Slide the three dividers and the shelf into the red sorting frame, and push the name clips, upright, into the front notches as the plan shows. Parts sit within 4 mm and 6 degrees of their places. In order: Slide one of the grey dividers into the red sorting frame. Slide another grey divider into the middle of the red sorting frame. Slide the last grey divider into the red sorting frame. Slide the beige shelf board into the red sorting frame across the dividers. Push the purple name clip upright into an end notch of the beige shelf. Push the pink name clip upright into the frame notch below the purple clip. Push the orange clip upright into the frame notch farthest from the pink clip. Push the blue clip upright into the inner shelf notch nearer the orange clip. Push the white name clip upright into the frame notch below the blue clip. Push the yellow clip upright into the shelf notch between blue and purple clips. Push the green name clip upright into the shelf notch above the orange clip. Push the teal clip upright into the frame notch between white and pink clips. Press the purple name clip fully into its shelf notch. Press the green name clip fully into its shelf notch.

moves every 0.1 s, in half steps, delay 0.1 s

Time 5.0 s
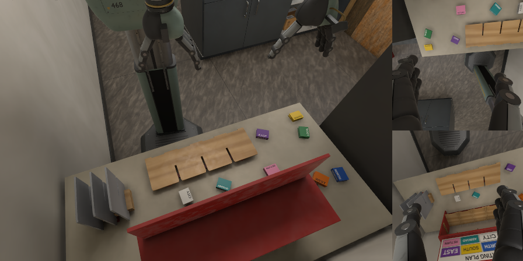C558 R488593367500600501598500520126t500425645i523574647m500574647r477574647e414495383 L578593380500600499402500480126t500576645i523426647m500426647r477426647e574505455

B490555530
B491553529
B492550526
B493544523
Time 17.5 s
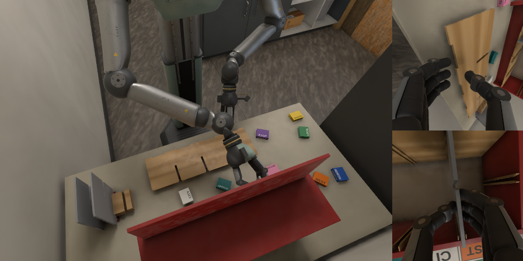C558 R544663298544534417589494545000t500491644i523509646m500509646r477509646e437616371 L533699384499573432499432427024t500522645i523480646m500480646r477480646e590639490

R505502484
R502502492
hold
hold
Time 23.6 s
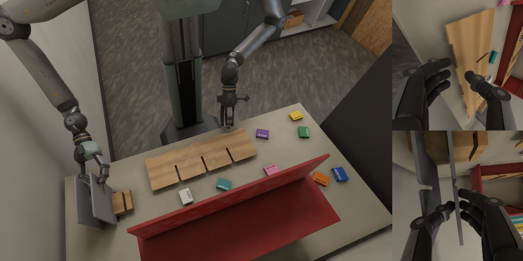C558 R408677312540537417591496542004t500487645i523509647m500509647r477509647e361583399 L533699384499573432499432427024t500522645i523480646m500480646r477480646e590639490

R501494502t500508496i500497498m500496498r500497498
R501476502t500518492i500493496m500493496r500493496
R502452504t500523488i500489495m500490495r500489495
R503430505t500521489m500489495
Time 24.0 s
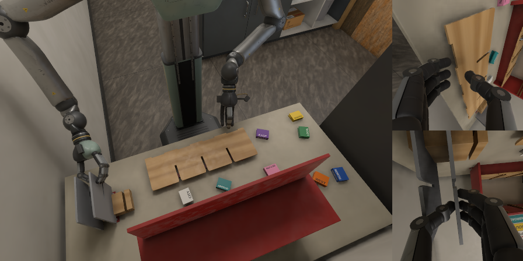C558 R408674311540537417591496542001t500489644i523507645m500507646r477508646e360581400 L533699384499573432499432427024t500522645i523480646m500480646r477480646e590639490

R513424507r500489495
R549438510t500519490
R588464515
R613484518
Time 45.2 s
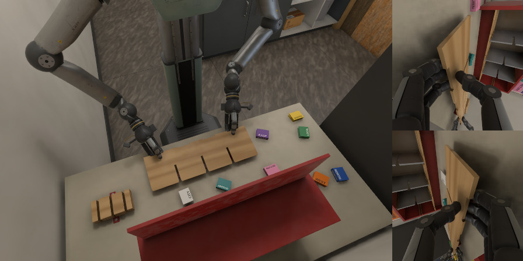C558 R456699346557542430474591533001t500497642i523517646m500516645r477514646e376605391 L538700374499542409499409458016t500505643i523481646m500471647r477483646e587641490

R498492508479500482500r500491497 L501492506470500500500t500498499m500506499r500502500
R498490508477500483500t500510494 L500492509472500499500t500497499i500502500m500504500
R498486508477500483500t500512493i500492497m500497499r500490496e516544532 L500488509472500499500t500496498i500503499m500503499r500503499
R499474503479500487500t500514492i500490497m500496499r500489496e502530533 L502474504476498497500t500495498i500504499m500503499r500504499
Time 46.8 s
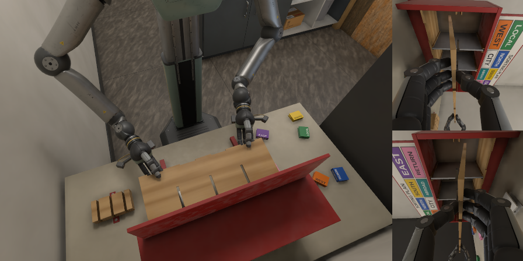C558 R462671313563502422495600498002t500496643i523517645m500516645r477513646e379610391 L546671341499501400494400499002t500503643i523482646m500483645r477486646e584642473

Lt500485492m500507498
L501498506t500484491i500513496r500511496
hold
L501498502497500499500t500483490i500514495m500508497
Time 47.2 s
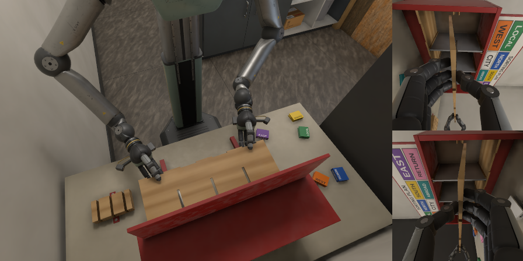C558 R463670311563501422495600497002t500496643i523517645m500516645r477513646e380609390 L546670339499501400494400499001t500503643i523482646m500483645r477486646e584642471

R503500496494500497500 L504500498494498497500
R504502491488498495500 L504500495488498495500
R506502490485498494500 L505500493485498494500
R505500488485500494500 L504500491485500494500
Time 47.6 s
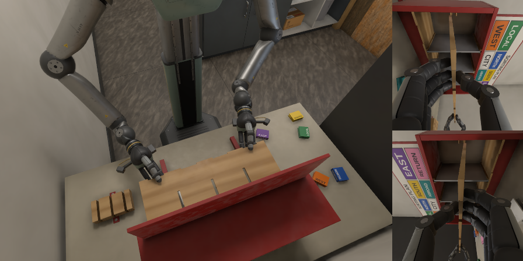C558 R463670309563495423497600492002t500496643i523517645m500516645r477513646e382612390 L546671338500496400492400504001t500502643i523482646m500484645r477486646e582643470

R507500487 L508500489491500496500
R507498484 L507498484
R508496482497500499500 L508496482
R510496481 L510496481
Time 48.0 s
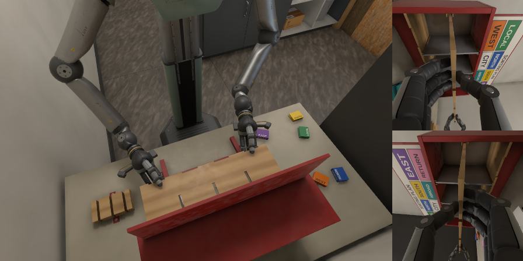C558 R464671305563490423499599486002t500496643i523517645m500516645r477513646e388617390 L548671334500490400490401510001t500502643i523482646m500484645r477486646e579643466

R511496478 L511498478
R511496471 L511498471
R518498458e534506479 L518498458
R522498445 L522498445
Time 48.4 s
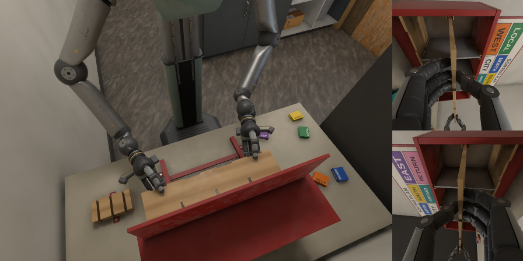C558 R467671298563490423499599486002t500496643i523517645m500516645r477513646e393618387 L550671327500491400490401509001t500503643i523482646m500484645r477486646e578643460

R524496436 L525498438
R524496439 L525498438
R523496442 L524498439499500498500
R524494439 L523496442
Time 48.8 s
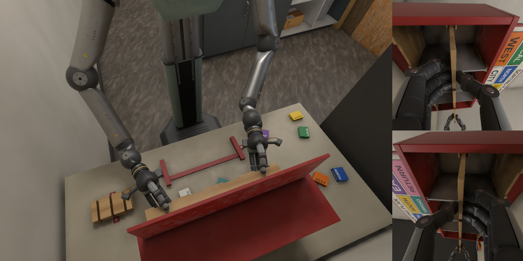C558 R471671285563490423499599486002t500496643i523517645m500516645r477513646e401621384 L555671314500490400490401510001t500503643i523482646m500484645r477486646e575641452

R523494442 L522498445
R521496452 L519498451
R515496464 L513498465
R508496482 L508498482
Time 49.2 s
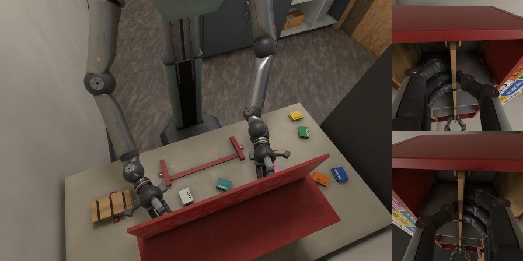C558 R476671272563490423499599486002t500496643i523517645m500516645r477513646e418625380 L559671301500490401490401510001t500503643i523482646m500484645r477486646e569637438

R506494490 L508498489
R505494493 L506498490
R504494495
Lm500506498r500511496
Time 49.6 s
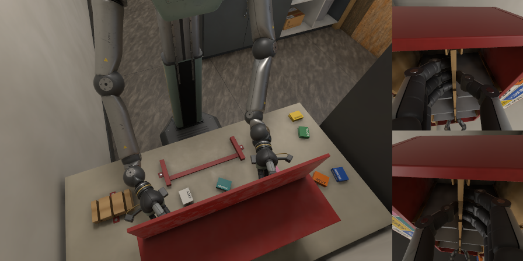C558 R477671270563490423499599486002t500496643i523517645m500516645r477513646e423626380 L560671299500490400490401510001t500503643i523482646m500484645r477486646e567636435

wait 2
Rt500508496i500494499m500498500r500494498 L503498496t500491495i500507498m500503499r500506498
R504496498t500501500i500499500m500500501r500499500 L504498495t500499500i500501500m500501500r500500501
Rt500499500i500501500m500501500r500501500 Lt500501500i500499500m500499500r500499500
Lr500499500
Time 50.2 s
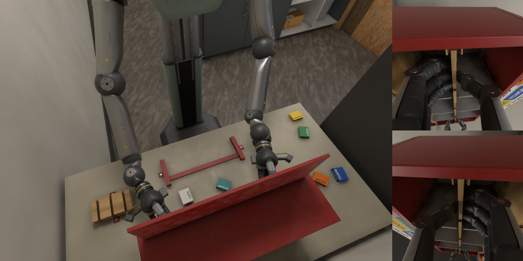C558 R477671270563490423499599486003t500495643i523518646m500516645r477514646e424626380 L560671299500490400490401510003t500504643i523482646m500484645r477486647e567636435

Rt500499499i500501499m500501499r500501499 Lt500500499i500499500m500498500r500499499
Ri500501500m500502500r500501500 Lt500500499i500499500r500498500
Rt500495500i500505500m500505500r500505500 Lt500505499i500495500m500495500r500495500
Rt500484501i500509501m500510501r500509501 Lt500515501i500491500m500491501r500491501
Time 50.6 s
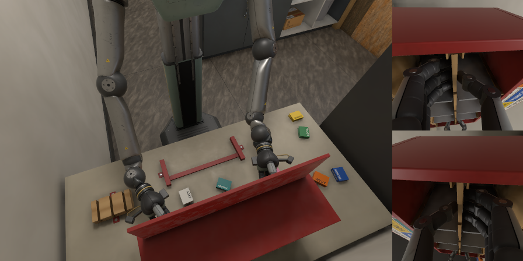C558 R477671269563490423499599486006t500494643i523519645m500518645r477515646e424626380 L560671298500490400489401510006t500506643i523480646m500482645r477484646e567636434

Rt500482502i500509501m500510502 Lt500520501i500491500m500490501r500491500
R499494507t500486501 L499496507t500515502i500495500r500495500
R494494522i500502500m500503501r500501500 L492496527i500499500m500497501
R487494543i500499500m500500501 L485498552501500502500i500501500r500501500
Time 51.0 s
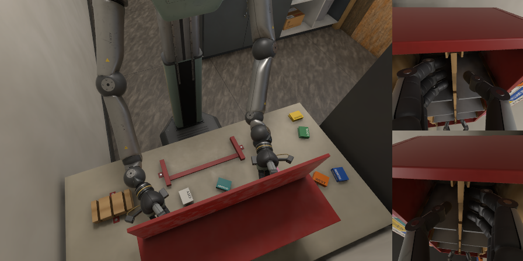C558 R477671270563490423499599486031t500479645i523528646m500527646r477523647e423626380 L560671298500490400489401510031t500521644i523472647m500473646r477476646e567636435

R477496574i500498500m500499500e414472502 L484500582504500511500i500502500m500501500
R471496596503498501500i500497500m500498500e405464506 L487498601511500524500i500503500m500503500
R473496609508498502500i500497500m500497499 L509500591518498540500i500503500m500503500
R485494613512498505500i500497500m500497500 L531500565524494555500i500503500m500503500
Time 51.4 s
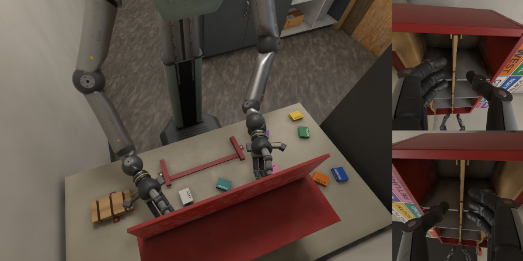C558 R471671286563492423499599488033t500476644i523526646m500527647r477523647e398617382 L557672316501497400502400503033t500524645i523474646m500473647r477477646e580641456

R490496615515498506500i500497500m500497500 L540504548527490561500i500503500m500503500
R494494613515498506500 L542506543527488561500
R495494615516500505500 L545506544527484561500
R492492614516500505500m500499500e450466521 L544504547526480559500
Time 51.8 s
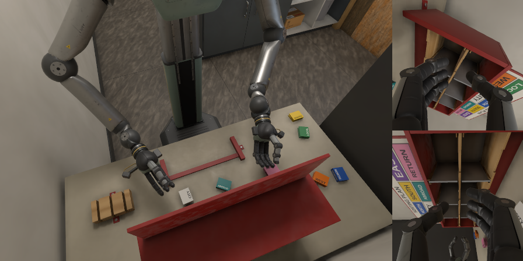C558 R469670308563502423495600498031t500476644i523523646m500524647r477523647e385610386 L565673326505516401540409487030t500524645i523477646m500476647r477477646e586640466

R492494610515498506500 L541504546525476557500
R492494602515498506500 L543504545525472557500
R494496581512500505500 L545506544524468555500
R498496551506500503500 L542506543522464552500
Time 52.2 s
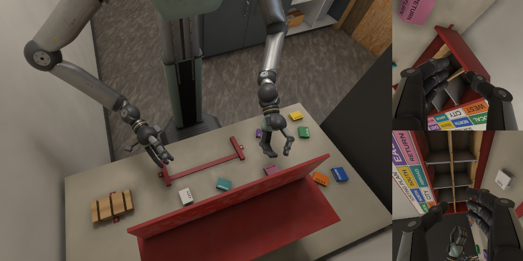C558 R467670331563514423490599510030t500476644i523523646m500523647r477523647e375603392 L575675336511539408578439483030t500524645i523477646m500477647r477477646e590639476

R501500527 L542506543519460551500
R500498509 L542506543518458549500e473514517
L541506541519456547500
L541506541519454542500
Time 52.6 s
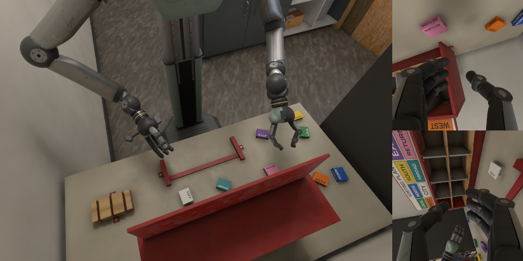C558 R467669338562518424489598513030t500476644i523523646m500523647r477523647e373602393 L584677345517558420597475503030t500524645i523477646m500477647r477477646e587641482

L534504536514458533500
L525504529509468525500
L516500516505482513500
L506500506
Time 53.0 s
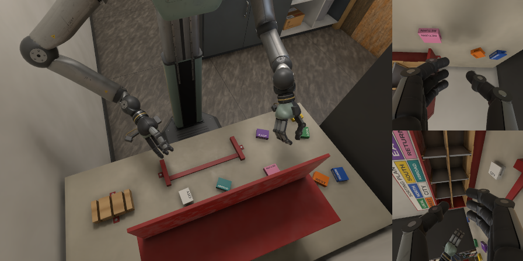C558 R467669338562517424489598513030t500476644i523523646m500523647r477523647e373602393 L591679353522571433595499530030t500524645i523477646m500477647r477477646e579644482

hold
L501498502500500500500
hold
hold
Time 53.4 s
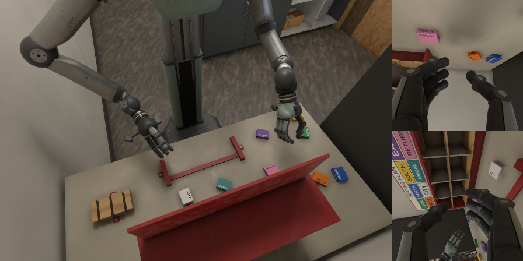C558 R467669338562517424489598513030t500476644i523523646m500523647r477523647e373602393 L592679353523572434594500533030t500524645i523477646m500477647r477477646e579645482

hold
hold
hold
L499498503
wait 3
Lt500503501i500496501m500498501r500496501
Lt500515504i500481504m500486503r500481504
Lt500530505i500455501m500468504r500455501
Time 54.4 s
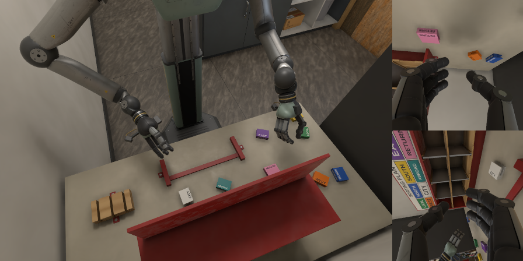C558 R467669338562517424489598513030t500476644i523523646m500523647r477523647e373602393 L592679353523572434594500533032t500525645i523475647m500475647r477475647e579645482

Lt500543501i500433487m500461501r500434487
Lt500539497i500441480m500463497r500441480
Lt500526495m500477495
Lt500514496
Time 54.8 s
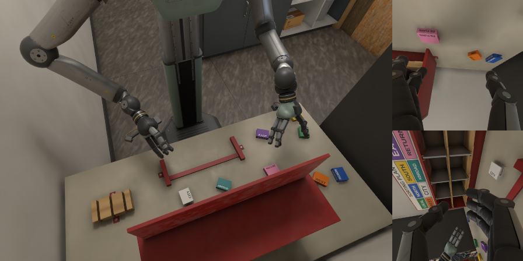C558 R467669338562517424489598513030t500476644i523523646m500523647r477523647e373602393 L592679353523572434594500533116t500566649i523408637m500433649r477407637e579645482

Lt500507497i500494495r500494495
hold
Lt500502499i500498498 B500500498
B500500491
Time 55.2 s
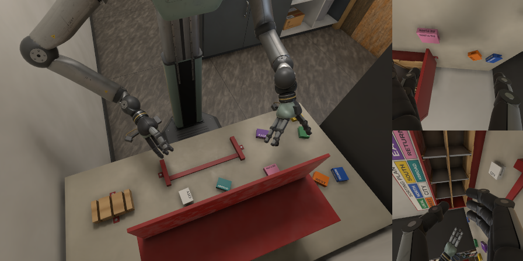C558 R467669338562517424489598513030t500476644i523523646m500523647r477523647e373602393 L592679353523572434594500533126t500575645i523398630m500426646r477398629e579645482

B499501480
B498501469
B498501459
B498501451
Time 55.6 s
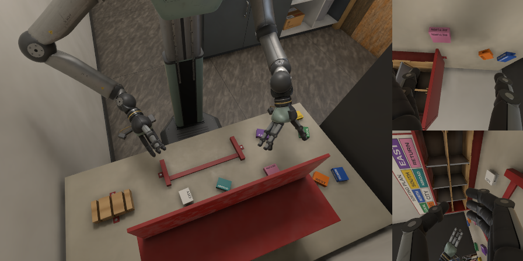C558 R457669340557517420490598514030t500476644i523523646m500523647r477523647e368602400 L583679347518572433597500526126t500576645i523398629m500426646r477397629e579645477

B498502444
B498502436
B497502430
B497502424
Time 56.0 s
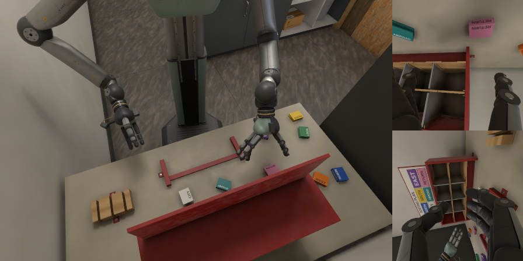C558 R434669348542517411492598516030t500476644i523523646m500523647r477523647e357602422 L559679332506572431600500509126t500576645i523398629m500426646r477397629e578645463

B497503421
B497503422
B496502421
B497502422
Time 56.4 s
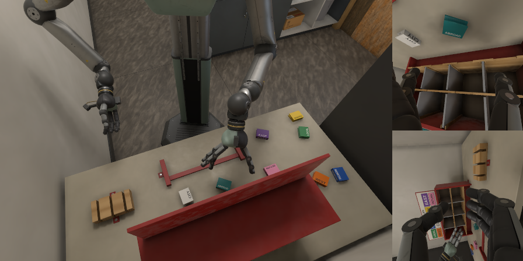C558 R405669366519517403496598517030t500476644i523523646m500523647r477523647e349602455 L523679321489572431599500485126t500576645i523398629m500426646r477397629e573645443

B497502425
B497502428
B497502433
B498502442
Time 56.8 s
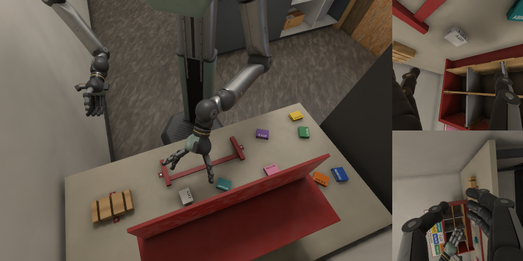C558 R381669391495517402501598517030t500476644i523523646m500523647r477523647e349602495 L484679318473572436592500461126t500576645i523398629m500426646r477397629e561645422

B498501449
B498501456
B499501467
B499501476
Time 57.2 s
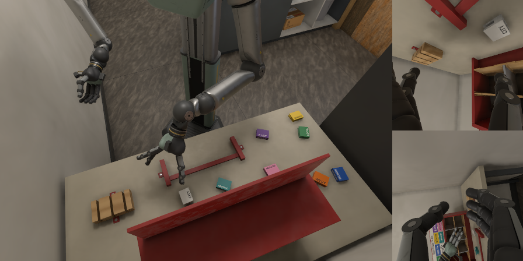C558 R371669405483517403503598517030t500476644i523523646m500523647r477523647e352602511 L464679320465572440586500450126t500576645i523398629m500426646r477397629e554645414

B500501487
hold
hold
hold
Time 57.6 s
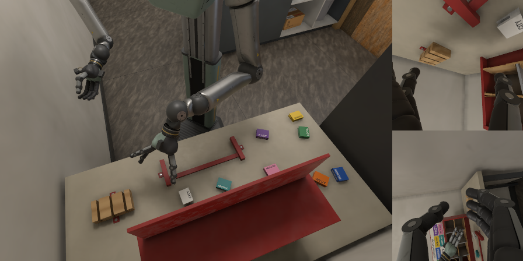C558 R369669409480517404503598517030t500476644i523523646m500523647r477523647e354602517 L459679321463572441585500447126t500576645i523398629m500426646r477397629e551645411

hold
hold
Le508494486
L501498502e526480460
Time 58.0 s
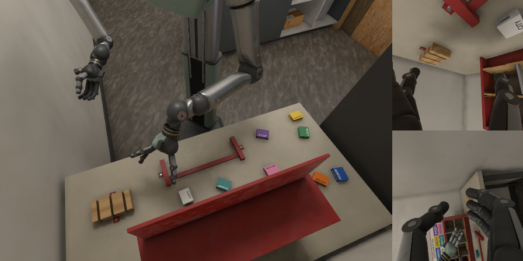C558 R369669409480517404503598517030t500476644i523523646m500523647r477523647e354602517 L459679321463572441585500447126t500576645i523398629m500426646r477397629e551645411

Le539466442
Le539458435
L501500502e535454435
Le528454439
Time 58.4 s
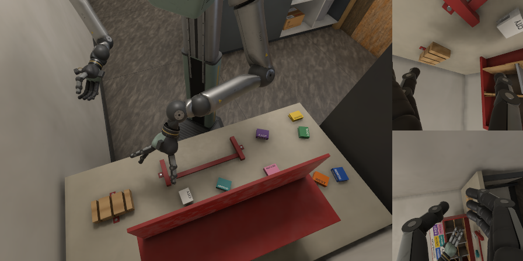C558 R369669409480517404503598517030t500476644i523523646m500523647r477523647e354602517 L459678320463572441585500447126t500576645i523398629m500426646r477397629e559638400

Le524452439
L502500504e519450439
Le513450445
Le509450445
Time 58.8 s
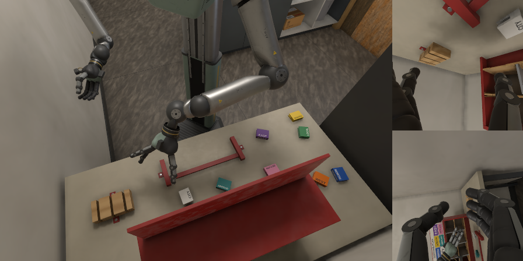C558 R369669409480517404503598517030t500476644i523523646m500523647r477523647e354602517 L459679321463572441585500447126t500576645i523398629m500426646r477397629e565625384

L501498502e503450448
Le499452453
Le496452456
L502500504502502499500e493452458
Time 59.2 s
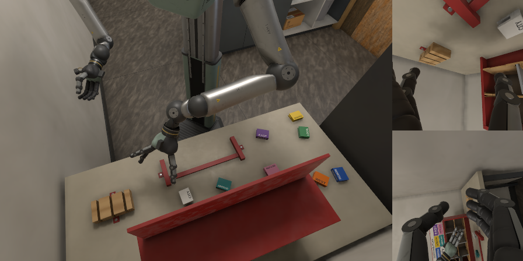C558 R369669409480517404503598517030t500476644i523523646m500523647r477523647e354602517 L459678320463571440585500447126t500576645i523398629m500426646r477397629e566614374

Le491452459
L501500502e488452461
Le487454464
Le483454466
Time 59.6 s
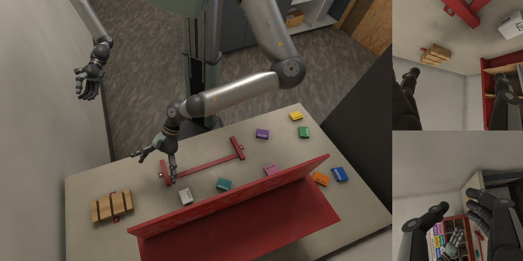C558 R369669409480517404503598517030t500476644i523523646m500523647r477523647e354602517 L459679321463572441585500447126t500576645i523398629m500426646r477397629e564606367

Le483456468
L502498504e481456469
L502500504e476454470
Le473454472
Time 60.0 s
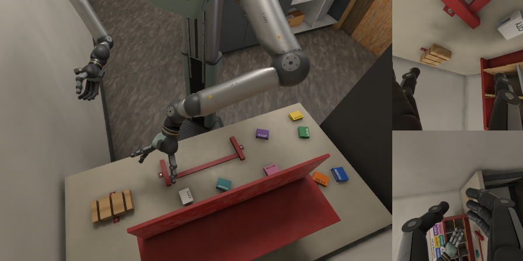C558 R369669409480517404503598517030t500476644i523523646m500523647r477523647e354602517 L460679321463572441585500447126t500576645i523398629m500426646r477397629e561596361

Le480468481
hold
hold
L526502511502512487500t500498500m500502500
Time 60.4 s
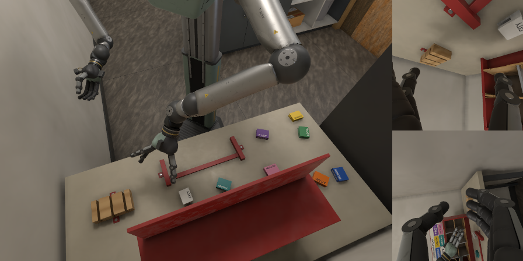C558 R369669409480517404503598517030t500476644i523523646m500523647r477523647e354602517 L459679321463572441585500447126t500576645i523398629m500426646r477397629e557589357

L551504522504528475500t500495500m500506500
L572508531506542465500t500492500m500509500
L587512539509552458500t500490500m500510500
L592512538509556458500t500490500m500510500e539456508
